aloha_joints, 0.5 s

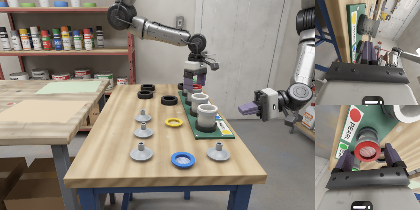R joints -18 26 -72 107 -11 -77 32, 10 -70 956, 1 0 -100, 69 -72 0, 81. L joints -2 22 -47 66 122 -52 -40, 237 54 932, 0 -97 -25, 0 -25 97, 0. Torso joints 708. Base. Camera 870 -251 1210, -93 2 -37, 2 100 0
[-0.034, 0.383, -0.816, 1.150, 2.125, -0.909, -0.699, 0.00, -0.323, 0.455, -1.255, 1.869, -0.184, -1.344, 0.560, 0.87, 0.708, 0.000, 0.000, 0.000]

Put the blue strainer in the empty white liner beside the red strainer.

[-0.033, 0.383, -0.816, 1.149, 2.125, -0.909, -0.698, 0.00, -0.312, 0.476, -1.240, 1.949, -0.157, -1.403, 0.535, 0.87, 0.708, 0.000, 0.000, 0.000]
